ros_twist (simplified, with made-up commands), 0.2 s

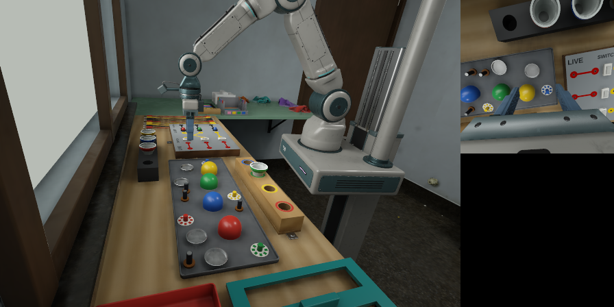R 554 15 139, -1 0 -100, 9 -100 0, 70. Camera 525 828 408, -13 -91 -39, -99 11 8

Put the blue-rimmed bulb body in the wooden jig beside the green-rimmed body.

twist: {linear: {x: 0.209, y: -0.126, z: -0.001}, angular: {x: 0.00, y: 0.00, z: 0.00}}
gripper: {position: 0.070}
